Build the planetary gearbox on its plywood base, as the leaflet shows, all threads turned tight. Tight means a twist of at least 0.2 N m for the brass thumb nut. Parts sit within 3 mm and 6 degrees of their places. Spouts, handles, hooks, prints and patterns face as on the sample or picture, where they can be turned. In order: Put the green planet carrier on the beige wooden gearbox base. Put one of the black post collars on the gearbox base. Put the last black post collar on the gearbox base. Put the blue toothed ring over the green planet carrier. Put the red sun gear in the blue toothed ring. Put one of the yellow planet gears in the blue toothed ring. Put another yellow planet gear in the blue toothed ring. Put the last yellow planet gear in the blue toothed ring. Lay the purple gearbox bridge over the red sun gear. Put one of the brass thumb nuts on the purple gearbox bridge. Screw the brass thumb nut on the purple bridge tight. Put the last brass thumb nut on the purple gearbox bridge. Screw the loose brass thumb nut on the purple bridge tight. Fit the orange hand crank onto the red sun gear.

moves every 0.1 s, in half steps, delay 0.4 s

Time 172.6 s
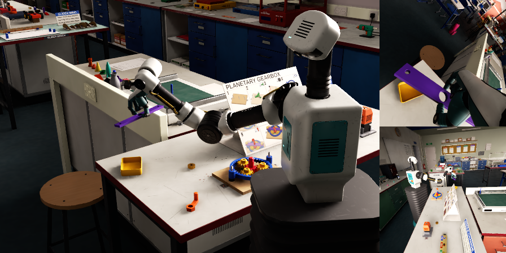C523 R446668670514599496430513570019t517523607i517569608m507545562r490543556l478541551e517663632

B498500498
B490504489
B478510474
B464517458
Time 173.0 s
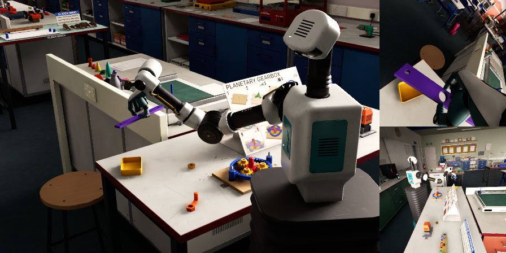C523 R446668670514599496430513570019t517523607i517569608m507545562r490543556l478541551e517664632

B454521446
B448524439
R504494495500500500500 B447525437
B450524441
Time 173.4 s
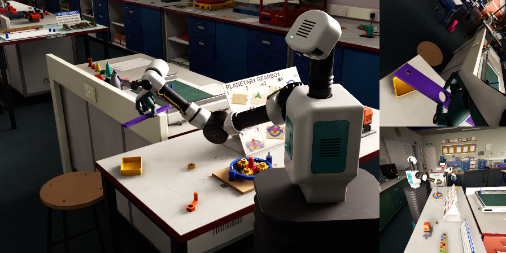C523 R468668678514599495436513576019t517523607i517569608m507545562r490543556l478541551e533664634

B457521449
R490500499 B469515462
B482508478
hold
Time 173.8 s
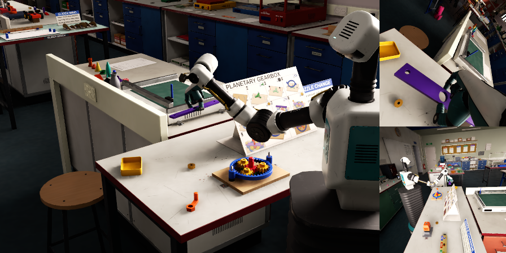C523 R513667686513599493449513585019t517523607i517569608m507545562r490543556l478541551e570664631

hold
hold
hold
hold
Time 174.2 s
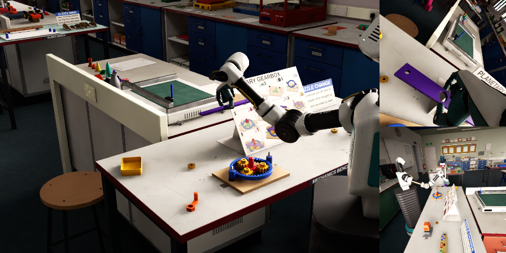C523 R532667686512599492456513589019t517523607i517569608m507545562r490543556l478541551e586663628

hold
hold
hold
hold
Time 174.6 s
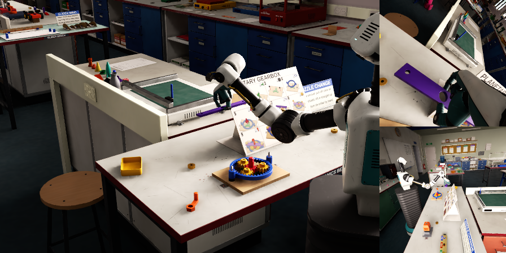C523 R530668688513599492456513589019t517523607i517569608m507545562r490543556l478541551e586664629

hold
R512508483502498501500
R522520465503496503500
R533534450503496505500
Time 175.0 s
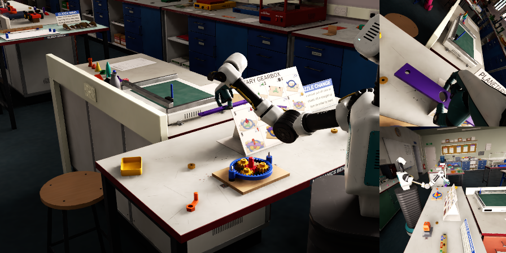C523 R531668687512599492456513589019t517523607i517569608m507545562r490543556l478541551e586663629

R540542442502494507500
R545554433504492508500
R548560423504492508500
R550562420502492507500
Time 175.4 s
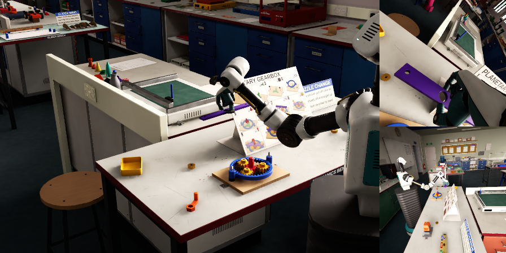C523 R535674680510599494453510588019t517523607i517569608m507545562r490543556l478541551e594671629

R549562421502492507500
R545556427503492505500
R539552433503492505500
R531542445503494505500
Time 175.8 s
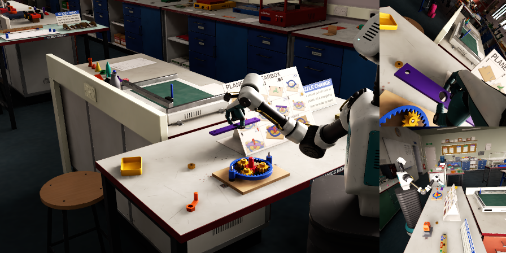C523 R545687665505600497448505585019t517523607i517569608m507545562r490543556l478541551e617682630

R525534456501496504500
R517522468499496504500
R511514478
R504506489
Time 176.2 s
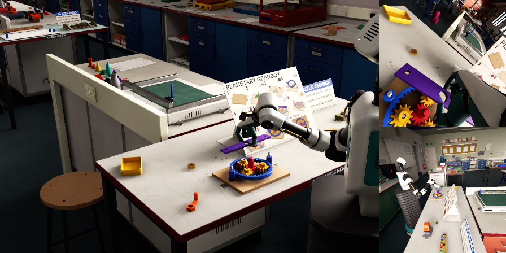C523 R552696654502600500444501583019t517523607i517569608m507545562r490543556l478541551e636686628

R500500494500500500500
hold
hold
hold
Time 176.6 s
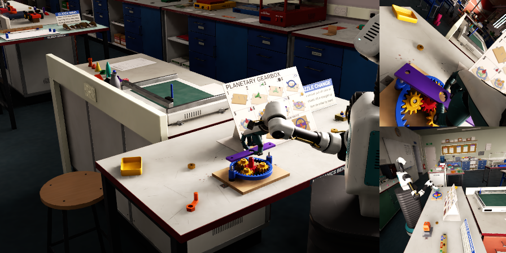C523 R555701649500600499442500582019t517523607i517569608m507545562r490543556l478541551e643685628

hold
R495498496
R493498496
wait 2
R499498497
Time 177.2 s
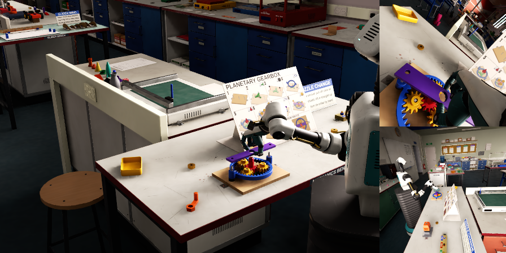C523 R555701649500600500442500582019t517523607i517569608m507545562r490543556l478541551e643686627

hold
R499500497
R499502497502500501500
R499504496
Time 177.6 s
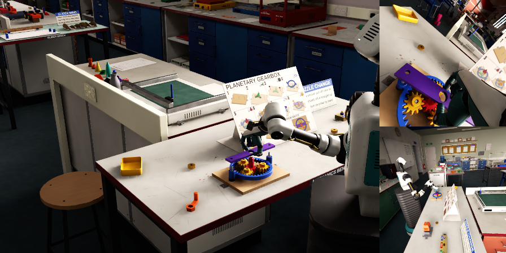C523 R554701649500600500442500582019t517523607i517569608m507545562r490543556l478541551e642687626

R499506496
R499506497501500503500
R501506498
R501506498
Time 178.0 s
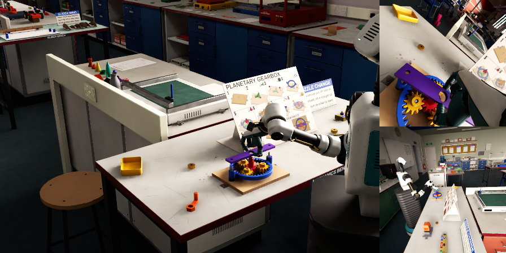C523 R555702649500600500442500582019t517523607i517569608m507545562r490543556l478541551e642688625

R501506496
R499508496
R497506497
R497506497
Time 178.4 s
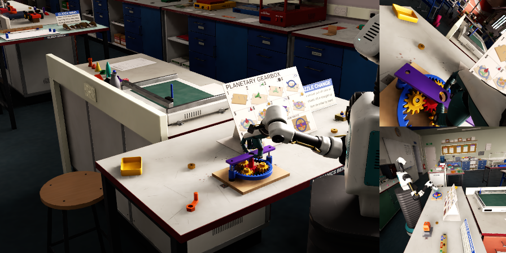C523 R555704649499600501442499582019t517523607i517569608m507545562r490543556l478541551e644688625

R499504497
R499506497
R499508497
R499508497
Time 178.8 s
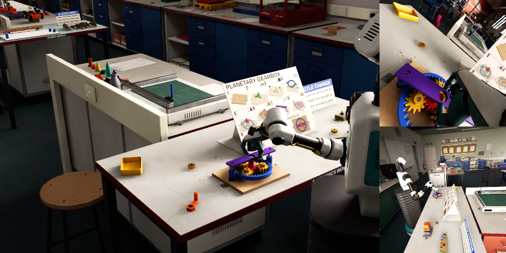C523 R555706649499600501442499582019t517523607i517569608m507545562r490543556l478541551e644689623

R499504497
hold
hold
hold
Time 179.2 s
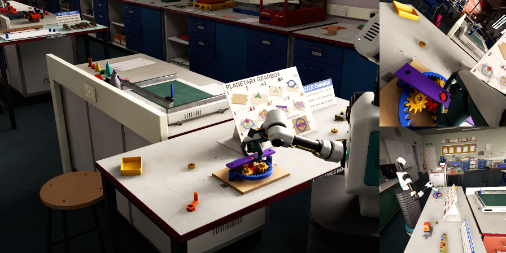C523 R555708649499600501442499582019t517523607i517569608m507545562r490543556l478541551e644690622

R499498497
R499502497
R499506497
R499508497
R499508497
R499510497
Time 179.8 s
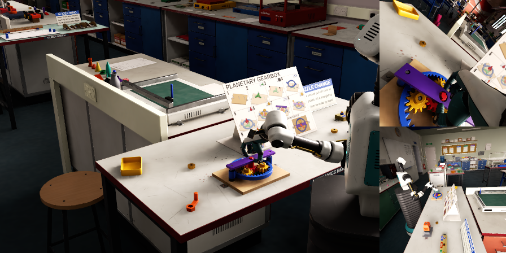C523 R555708649499600501442499582019t517523607i517569608m507545562r490543556l478541551e645691621

R499506497
hold
hold
hold
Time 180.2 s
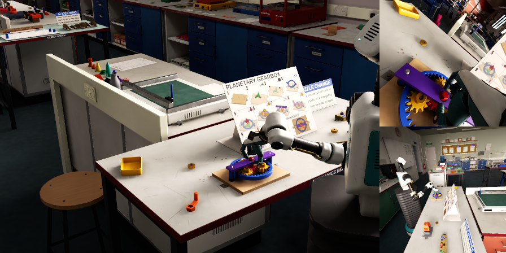C523 R555711649499600501442499582019t517523607i517569608m507545562r490543556l478541551e645692620

Rt501505498i501495498
Rt499500500i500499500
Rt500498500i500502500
Rt499495501i499504500
Rt497492501i499508499m500499503r500499502l500499502
Rt499494500m500498507r500496503l500499504
Rt499498499m500499509r500499505l500499503
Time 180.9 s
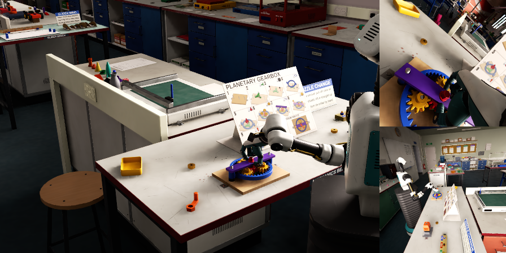C523 R555711649499600501442499582021t517522607i517570608m507545562r490543556l478541551e645692619

Rt501501499i500501500m500499507r500499503l501499505
Rm500500503r500501505
Rm500500503l501499504
Rm500500504r500501503l500500502
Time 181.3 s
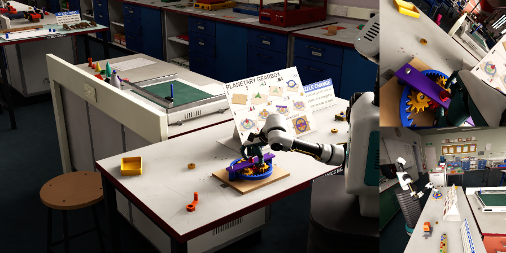C523 R555711649499600501442499582030t516516607i516577607m507543567r490541558l478540554e645692619

Rm499501504r500500502
Rm499501504l500500501
Rm499502504
Rm500501503r500499501
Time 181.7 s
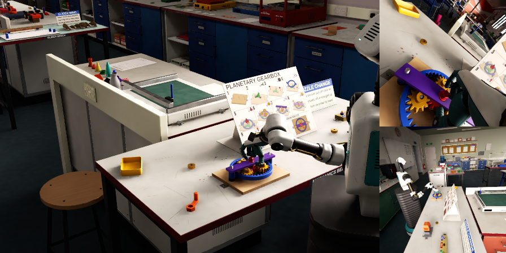C523 R555711649498600501443499582029t516517607i516578607m507543572r490541564l479539559e645692620

R492490499502500501500
R485472501503500503500
R466462508510498508500
R440466516517498512500m500500499
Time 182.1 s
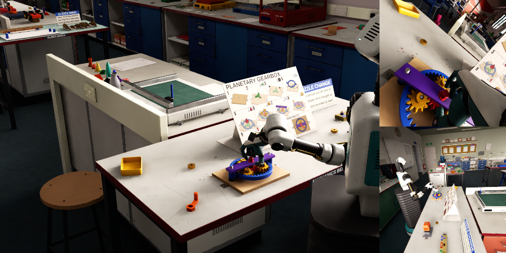C523 R555711649498600501442499582029t516517607i516578607m506544576r490541565l478539560e645692620

R415478522522500516500m500500498
R401488526526500517500
R396498529528504518500
R391504529525508513500
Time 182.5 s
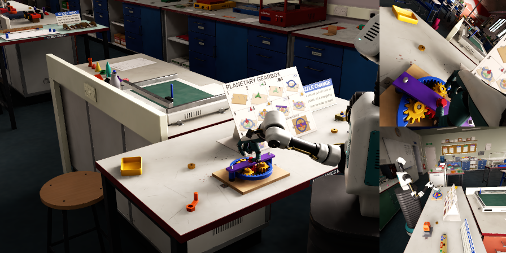C523 R546705652492599509442488581030t516517607i516578607m506544576r490540566l478539560e637696616

R391510529511508504500
R389518531494506492500
R400522530480502485500
R411520527474498483500
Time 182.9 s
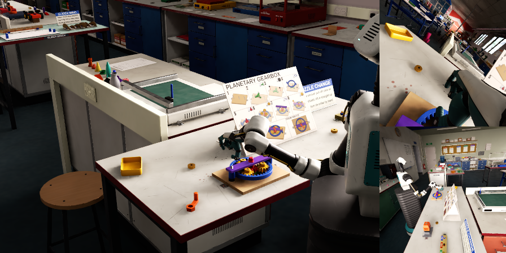C523 R524705659483595525447470579030t516517607i516578607m506544575r490540566l478539560e615701601

R429516525475496486500
R445512520478496489500
R460508514484498491500
R473504510489498494500
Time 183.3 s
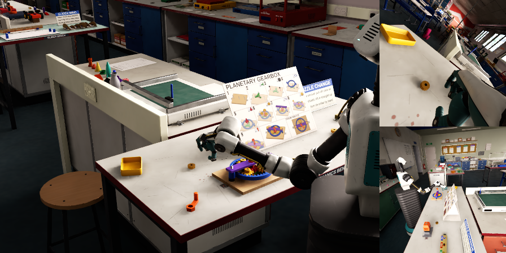C523 R504710665494599512445487582030t516517607i516578607m506544575r490540566l478539560e590691601

R484502503495500496500
R496498501498500499500
hold
hold
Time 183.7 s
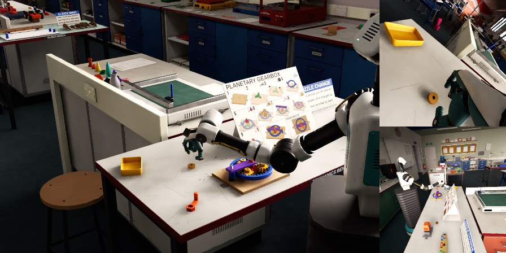C523 R496712668500600501443499582030t516517607i516578607m506544575r490540566l478539560e577679604

hold
hold
hold
R505496497
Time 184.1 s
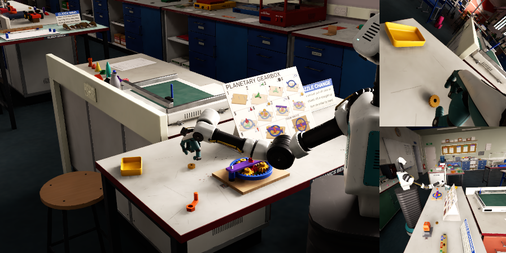C523 R495712668500600500443500582030t516517607i516578607m506544575r490540566l478539560e576677605

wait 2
R503494497
hold
R501498496
R501514498
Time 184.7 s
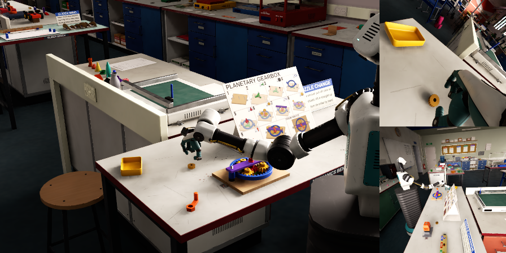C523 R496712668500600500443500582030t516517607i516578607m506544575r490540566l478539560e577678605

R501530498
R501540498
R501540498500500500500
R501532496
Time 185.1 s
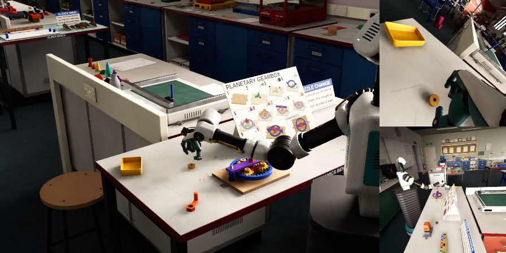C523 R496713668500600500443500582030t516517607i516578607m506544575r490540566l478539560e577678605

R501520496
hold
R503498499
hold
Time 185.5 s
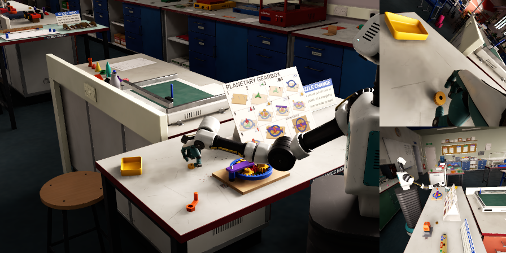C523 R495722668500600500443500582030t516517607i516578607m506544575r490540566l478539560e577679604

hold
R501496496t500505500i500495500
hold
Ri500495500
Rt501503500i501495500
Ri501495501
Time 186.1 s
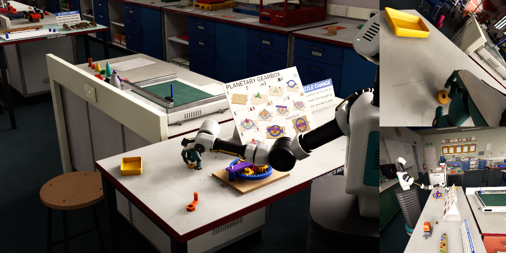C523 R496723668500600500443500582028t516518607i516577607m506544575r490540566l478539560e577679604

Ri501495501
Rt500502500i500495500
Rt500503500i500494500
Rt500499499i500499499
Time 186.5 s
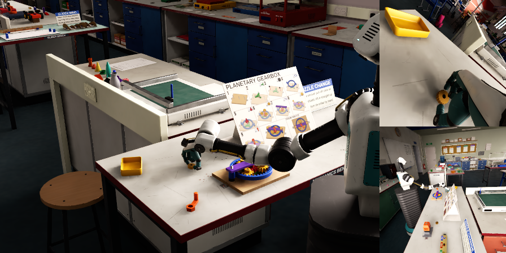C523 R495723668500600500443500582021t517522607i517571607m506544575r490540566l478539560e577679604

Rt500503499i501496498m500500498r500500499l500500499
Rt500507497i501493496m500500497r500500497l501500497
Rt501510497i502491496
Rt501508497i501492496m500500497r500500497
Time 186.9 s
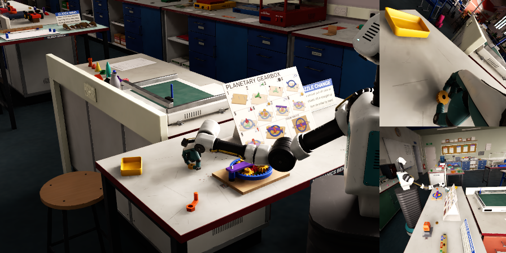C523 R495723668500600500443500582017t517524607i517566609m506544575r490540566l478539560e577679604

Rt501509497i502490496m500500497r500500497l501500497
Rt501506498i501492498m500500497
Rt500503499i501495499m500500497r500500497
Rm501500497r500500497l500500498
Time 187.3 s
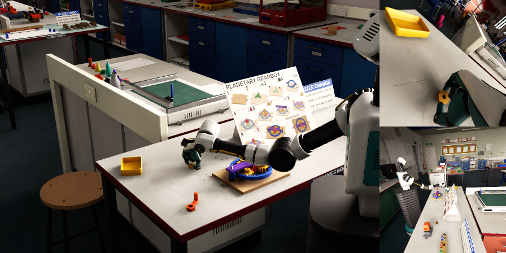C523 R495723668500600500443500582015t517525606i518566608m506544572r490540563l479539557e577679604

R503492499t500503498m501500497
R503478497m500500497r500501498l500501498
R507462492499500497500
R524454478497500495500
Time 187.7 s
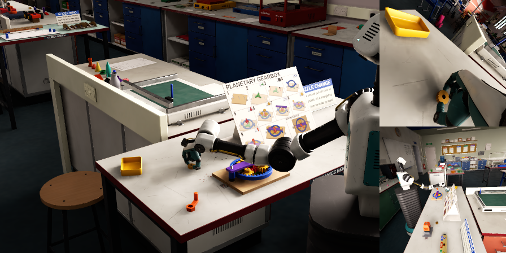C523 R495723668500600500443500582015t517525607i518566608m506544568r490540560l479539554e577679604

R541452465496500492500m500501499r499501499l500501499
R558452452495500490500t500504498i501493497
R566452442493500489500t500505498m500501499r499501499
R571456437495500490500t500506497i501492496r500502499l500501499
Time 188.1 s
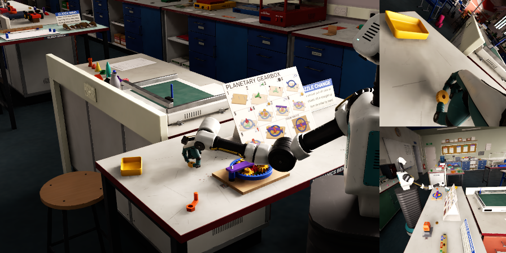C523 R497718666502600499443501582015t517525607i518567608m506544565r491541558l479540552e578680604

R572458435498500493500t500507497i501491496m500500499
R571462437503502499500t500508497i501490496
R573466438504502501500
R569474443503500505500t501509496
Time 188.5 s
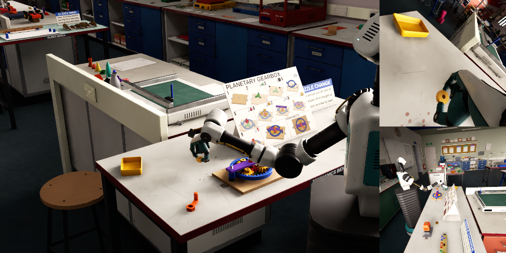C523 R508710657507600496443507582016t517525607i518566608m506545564r490542557l479541552e586688601

R564482447504500508500i502489496
R552490456504500508500
R544494464502498507500
R530496472501498504500
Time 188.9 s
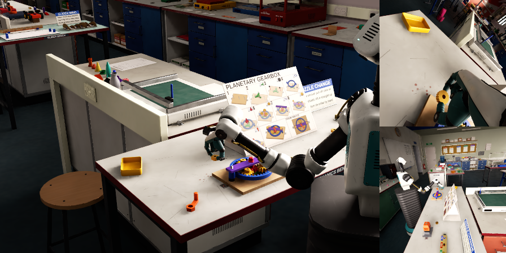C523 R523703645507600498444506583016t517525607i517566608m506545563r490543556l478542551e596697596

R521496482499500504500
R509496490499500502500
hold
R501498498
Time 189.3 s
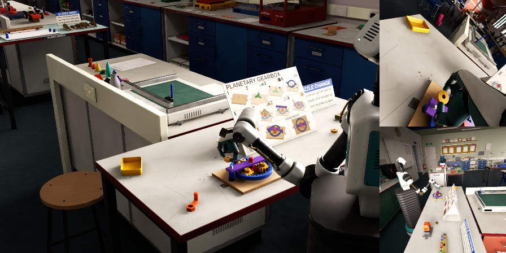C523 R533701637501600500443500582015t517526607i517566608m506545563r490543556l478542551e604702590

hold
hold
R501500498
R499502497
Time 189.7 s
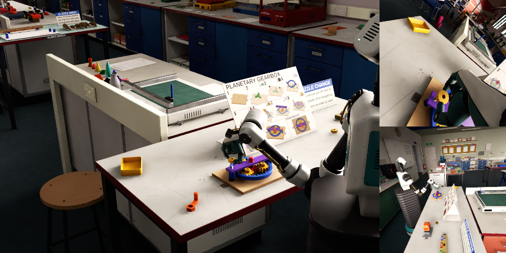C523 R535701635500600500443500582015t517526607i517566608m506545563r490543556l478542551e606702590

R499504496
R501506496501500498500
R501506498
R501504498
R501506498t500506497i501492497
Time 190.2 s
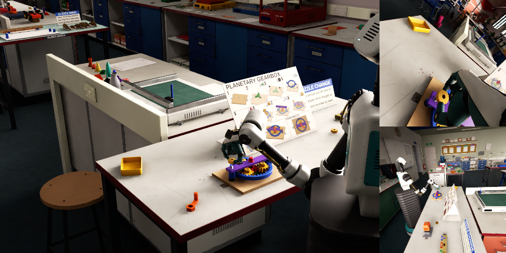C523 R535702635500600500443500582015t517526607i517566608m506545563r490543556l478542551e606703590

R501508496t500503498i501494498
R499508496
R501506498
R501504498l500500501
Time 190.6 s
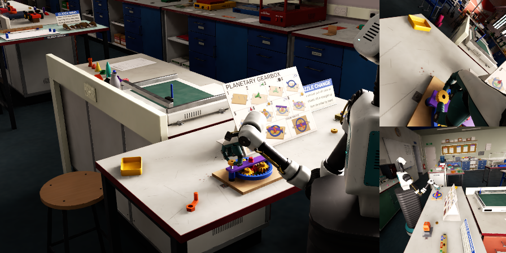C523 R535704635501600500443500582016t517526607i517566608m506545563r490543556l478542551e607703589

hold
Rt499504498
Rt500503498m500500501
Ri501496498
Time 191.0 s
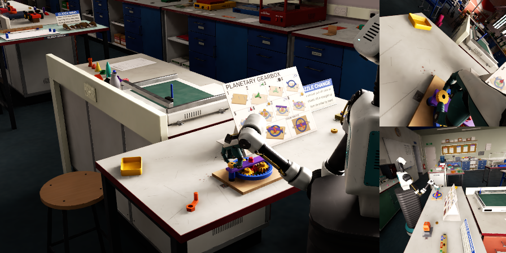C523 R534706635501600500443500582016t517525607i518566609m506545563r490543556l478542551e608704589

Rt500501500i500498500m501500500
Rt500499500i500501500m500500499
Rt499496500i499503500
Rt499494501i499505500
Rt497488503i498513500m500499505r500498503l501498502
Rt499492501i499510500m500499506r500499503l500499502
Rt499496499m500500506r500498507l501498505
Ri500501499m500500506r500500504l500499503
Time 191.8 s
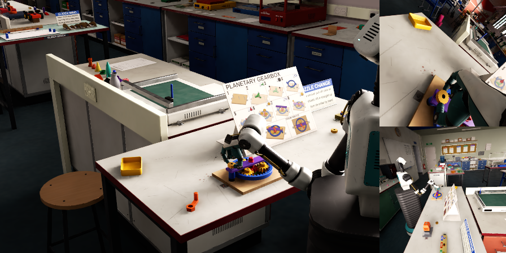C523 R535706635501600500443500582021t517522607i517570609m506545563r490543556l478542552e608704589

Rm500500505r500500504
Rm500499504r500500502l500500502
Rr500500502
R501496498m500500501r500500502
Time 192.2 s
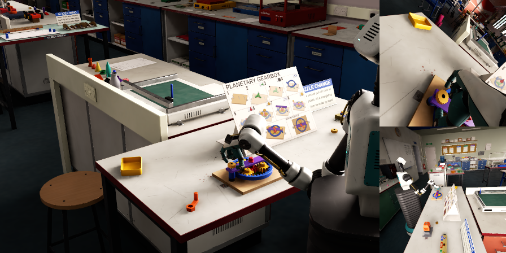C523 R535706635501600500443500582033t515515607i516579608m506544571r490541562l478540556e608704589

Rr500499502l501500502
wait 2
R498502499
R493506502499500502500
R484504503
R474500502
